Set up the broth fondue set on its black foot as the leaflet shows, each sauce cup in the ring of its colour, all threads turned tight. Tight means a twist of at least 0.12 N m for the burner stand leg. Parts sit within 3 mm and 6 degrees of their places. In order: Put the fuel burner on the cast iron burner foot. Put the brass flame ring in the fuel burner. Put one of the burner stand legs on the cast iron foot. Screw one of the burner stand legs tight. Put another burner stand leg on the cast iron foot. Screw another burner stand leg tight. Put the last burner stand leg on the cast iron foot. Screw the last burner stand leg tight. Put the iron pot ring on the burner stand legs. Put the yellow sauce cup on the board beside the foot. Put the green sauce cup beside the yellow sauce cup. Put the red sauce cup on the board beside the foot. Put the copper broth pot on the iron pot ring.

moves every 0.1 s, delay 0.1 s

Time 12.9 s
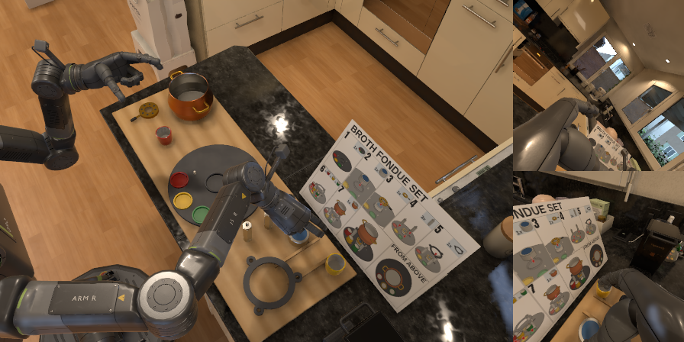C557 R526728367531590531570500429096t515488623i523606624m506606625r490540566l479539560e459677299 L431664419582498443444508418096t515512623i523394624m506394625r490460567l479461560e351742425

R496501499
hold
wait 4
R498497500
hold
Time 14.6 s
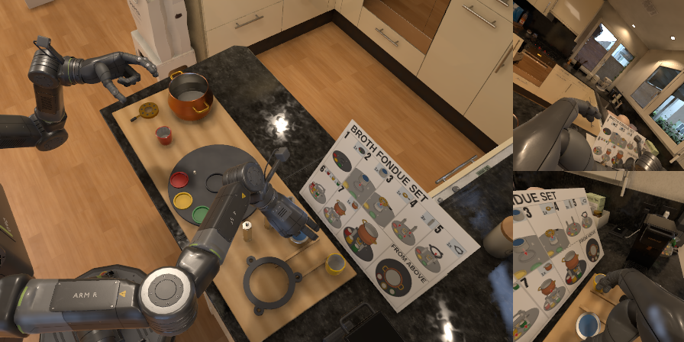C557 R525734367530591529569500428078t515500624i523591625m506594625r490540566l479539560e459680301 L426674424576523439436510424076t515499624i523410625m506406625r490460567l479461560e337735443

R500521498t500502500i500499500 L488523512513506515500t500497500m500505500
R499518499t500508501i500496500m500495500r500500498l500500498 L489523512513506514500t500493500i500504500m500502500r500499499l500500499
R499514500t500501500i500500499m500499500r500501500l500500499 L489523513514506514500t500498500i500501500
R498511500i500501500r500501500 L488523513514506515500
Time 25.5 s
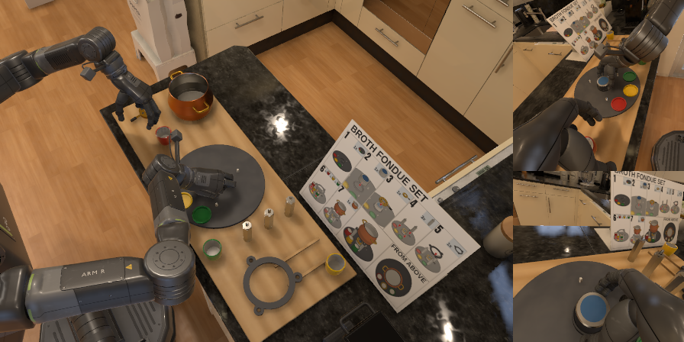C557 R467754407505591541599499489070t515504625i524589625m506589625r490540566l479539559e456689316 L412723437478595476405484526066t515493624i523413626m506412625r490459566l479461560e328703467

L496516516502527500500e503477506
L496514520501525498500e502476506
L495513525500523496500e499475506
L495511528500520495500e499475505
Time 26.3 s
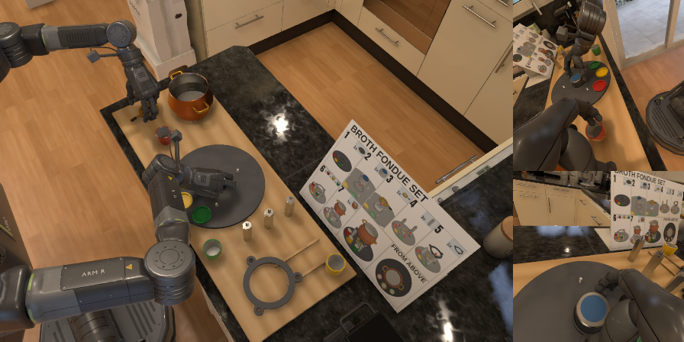C557 R467754407505591541599499489070t515504625i524589625m506589625r490540566l479539559e456689316 L408733460480598492433493574066t515493624i523413626m506412625r490459566l479461560e328684471

L495499533502508490500e496485501
L495497531503507490500e496486501
L495499528503506492500e499487501
L495498524503504493500e499489501
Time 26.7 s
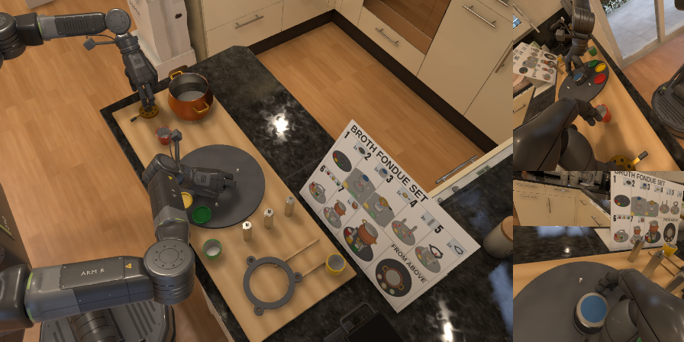C557 R467754408505591541599499489070t515504625i524589625m506589625r490540566l479539559e456689316 L406734473492600496440498580066t515493624i523413626m506412625r490459566l479461560e326678471

L496496519503503493500e498492501
L497496514503502495500e498494501
L498497508502501497500e500497500
L499498503
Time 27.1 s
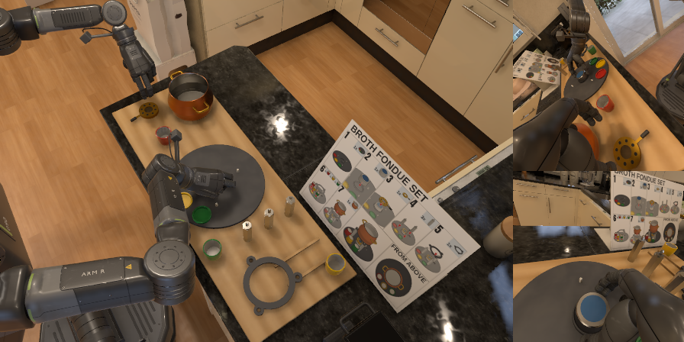C557 R467754407505591541599499489070t515504625i524589625m506589625r490540566l479539559e456689316 L405733480500600500442500582066t515493624i523413626m506412625r490459566l479461560e325675472

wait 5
L500498498
hold
R500499499
hold
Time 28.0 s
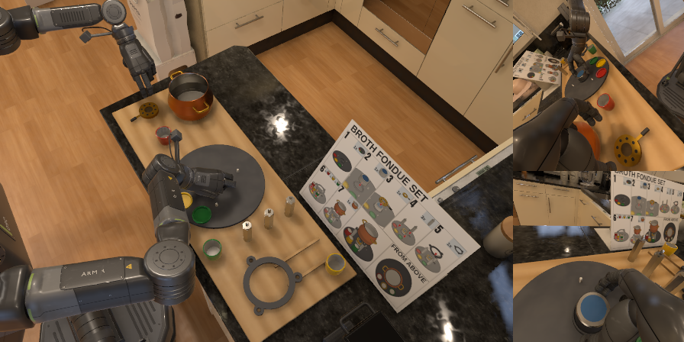C557 R467754408505591541599499489070t515504625i524589625m506589625r490540566l479539559e456689316 L405733481500600500442500582066t515493624i523413626m506412625r490459566l479461560e325675472

hold
R499489494500499500500i500499500m500499500 L499503498t500501500i500499500m501499500
R500478486501497500500t500502500 L499507498t500507500i500493500m501494500
R502471472502494500500t500509500i500495500m500495500r500500498l500500499 L499512498m500493500
R502471459502492500500t500502500i500499500m500499500r500500499l500500501 L500514498m500495500
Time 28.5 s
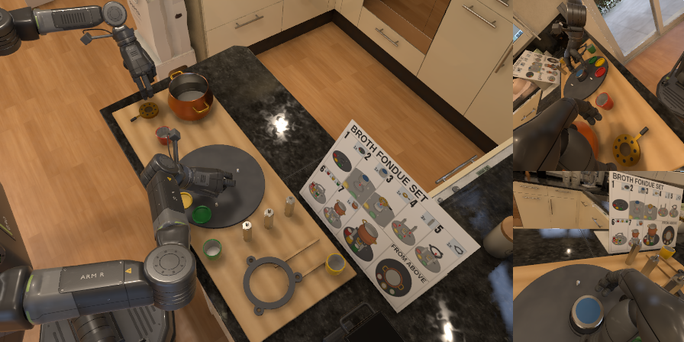C557 R467747403503591542600499494066t515507625i524587625m506587625r490540566l479539559e458685309 L405736481500600500442500582076t515498624i523408626m507407625r490459566l479461560e325676472

R502471452503490501500t500508500i500495500m500496500r500500499l500500499e504479439 L500518498
R502471451503489501500t500497500i500501500m500502500r500500501l500500501 L500521498t500501500
R501471452503489501500 L500521499
R501471452503489501500 L500518499
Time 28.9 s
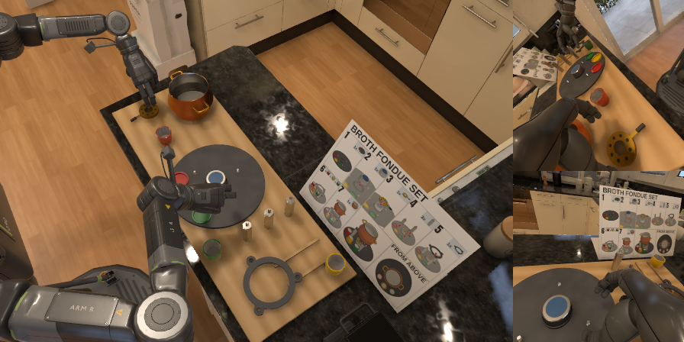C557 R468735383496589546600500508063t515508625i524586625m506587625r490540566l479539559e458678282 L406744480500600500442500582080t515501624i523406626m506406625r490459566l479461560e326680471

R502471453503489501500 L499514499
R502471453503489501500i500501500 L499511499
R501471453503490501500 L499507499
R501471453503490501500 L499504499
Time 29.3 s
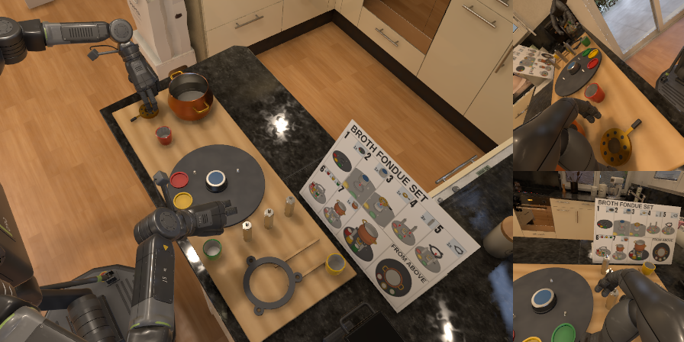C557 R468723364488587548597500523066t515507625i524587625m506587625r490540566l479539560e448674256 L405749480500600500442500582080t515501624i523406626m506406625r490459566l479461560e327683471

R502472455503490501500 Le502497500
R502474459502490500500
R501481470502493500500
R500488481501495500500
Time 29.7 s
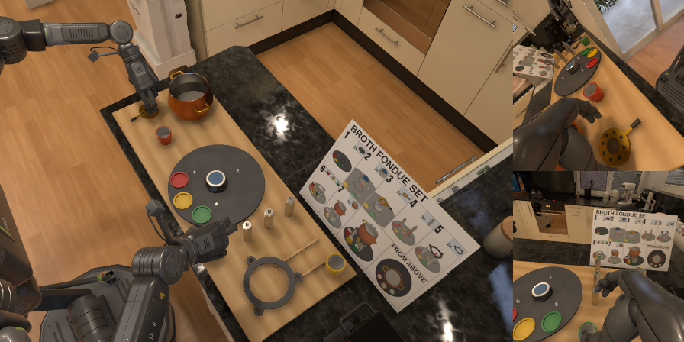C557 R469713348482585550594500535066t515507625i524587625m506588625r490540566l479539560e434674239 L405750480500600500442500582080t515501624i523406626m506406625r490459566l479461560e327682471

R499494491
hold
hold
hold
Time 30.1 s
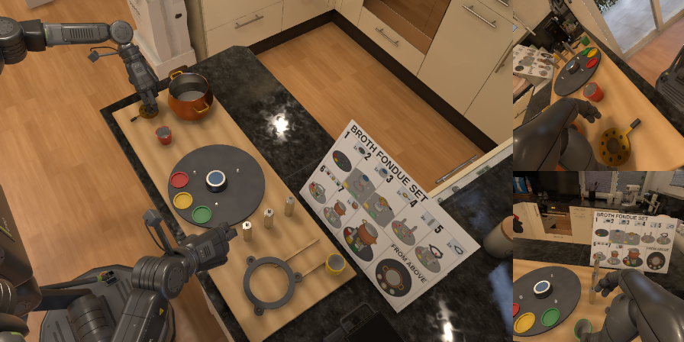C557 R469712346481585549593500537066t515507625i524587625m506588625r490540566l479539560e432675237 L405750480500600500442500582080t515501624i523406626m506406625r490459566l479461560e327682471

L499499500
hold
hold
R499500500
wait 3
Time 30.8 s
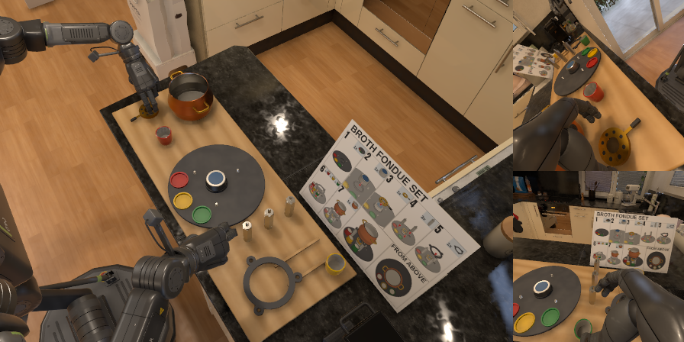C557 R469712346481585549593500537066t515507625i524587625m506588625r490540566l479539560e433675237 L405750480500600500442500582080t515501624i523406626m506406625r490459566l479461560e327682471

L499506500
L499513500
L498518500
L498518500t500497500i500502500m500503500
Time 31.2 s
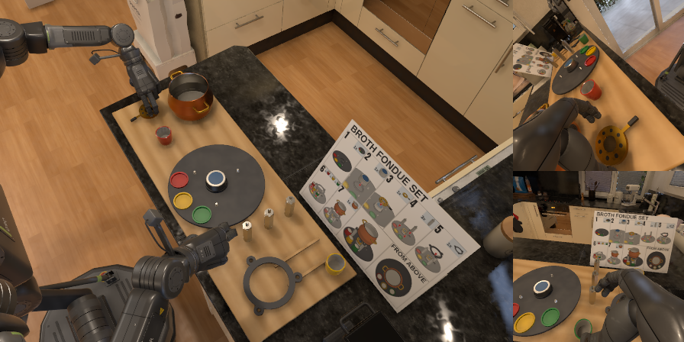C557 R469712346481585549593500537066t515507625i524587625m506588625r490540566l479539560e433675237 L405755480500600500442500582080t515501624i523406626m506406625r490459566l479461560e328685471

L498515500t500492500i500507500m500508500
L499510500t500488500i500511500m500512500
L499505500t500499500i500499500m500501500
Lt500492500i500503500m500504500r500500499l500500499
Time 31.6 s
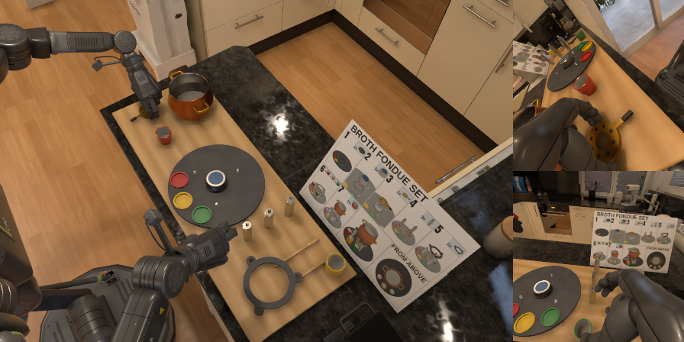C557 R469712346481585549593500537066t515507625i524587625m506588625r490540566l479539560e433675237 L405760480500600500442500582063t515492624i523414626m506415625r490459566l479461560e329687470

Lt501482499i500508500m500508499r500500497l500500497
Lt502470496i499516499m500515498l501500497
Lt502473495i499514499m500515497r500500497
Lt502471494i499515498m500517496r500500497l501499497
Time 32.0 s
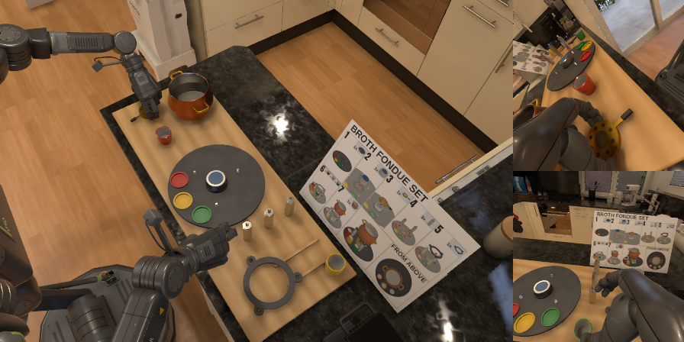C557 R469712346481585549593500537066t515507625i524587625m506588625r490540566l479539560e433675237 L405760480500600500442500582057t515488624i524416626m506415625r490459562l479461557e329687470

Lt501473495m500516497
Lt501476496i499513499m500514497r500500497l500500498
Lt501479497i498511499m500512498r500500497l500500498
Lt501483498i498508500m500509499l500500498
Lt501486499i499507500m500508499r499499498l500499498
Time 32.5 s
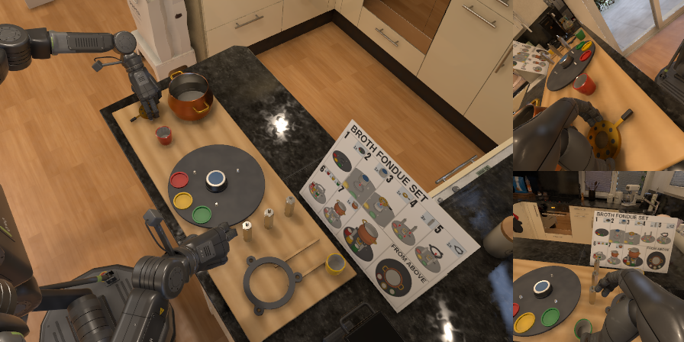C557 R469712346481585549593500537066t515507625i524587625m506588625r490540566l479539560e433675237 L405760480500600500442500582058t515489625i524416625m506416625r491460559l479460554e329687470

L499500501t501487499i499506500m500507499r499499498l500499498
Lt501488499
Lt501485498i499507499m500509498r500499499l500499499
Lt501483498i499508499
Lt501482498m500510498r500498499
hold
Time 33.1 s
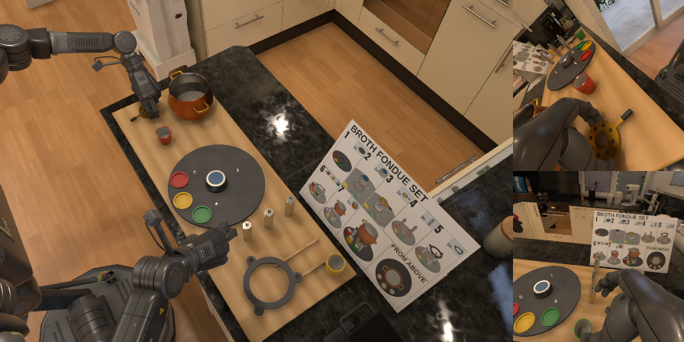C557 R469712346481585549593500537066t515507625i524587625m506588625r490540566l479539560e433675237 L405760481500600500442500582058t515489624i524416625m506416625r490457556l478458551e329687470

L499493500t500483498m500509499
L499481500
L503467496500499500500e495484503
L509457488500495500500e492477503
L517462477500488500500t501484499i499507500e493480503
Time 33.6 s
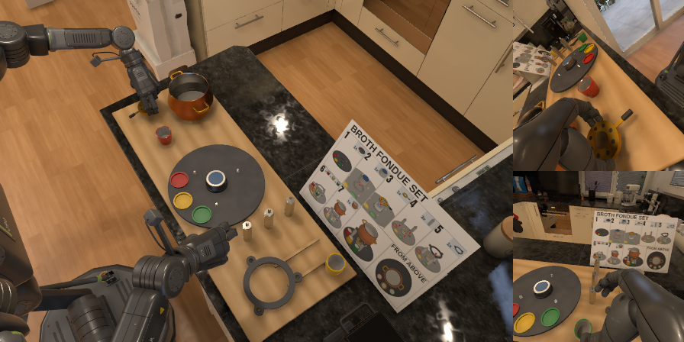C557 R469712346480585549593500537066t515507625i524587625m506588625r490540566l479539560e433675237 L406751480500600500441500581058t515489624i524416625m506416625r490457556l478458551e327682471

L526476467500478500500m500508499e491484501
L531491460500471500500e497487501
R499499500e499500500 L535497459500468499500m500509499e505484499
Re500502500 L533501461499469500500t501482498i499508500e514481497
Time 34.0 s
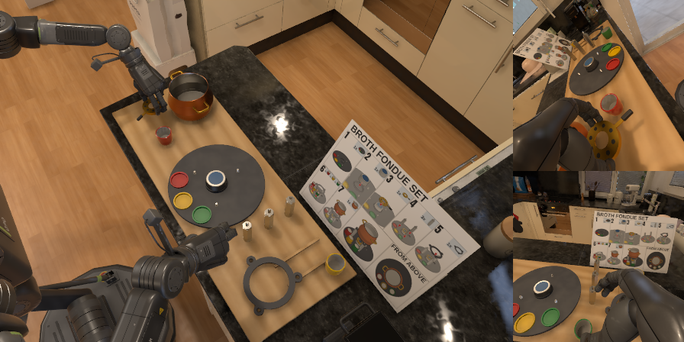C557 R469712346481585549593500537066t515507625i524587625m506588625r490540566l479539560e433675237 L417743467499600501419499558058t515489625i524416625m506416625r490457556l478458551e326675471

L530498463499472499500m500510498e522471494
L527498466500474499500i499509499e527466491
L524499470500476499500t501481497
L522498472500478500500e531477487
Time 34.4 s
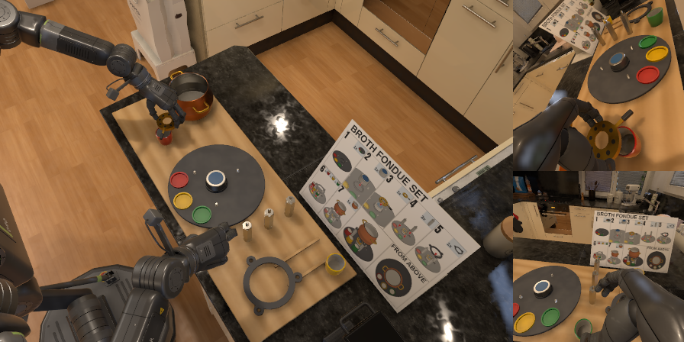C557 R469712346481585549593500537066t515507625i524587625m506588625r490540566l479539560e433675237 L429743452500600500403499523058t515489625i524417625m506416625r490457556l478458551e337663468

L521500473499479500500e530491488
L524500470500476500500t501483498i499507500m501509499e529507490
L529499465500472500500t500485499m501508499e537513486
L533499462500469499500i499506500m501507499e545512479
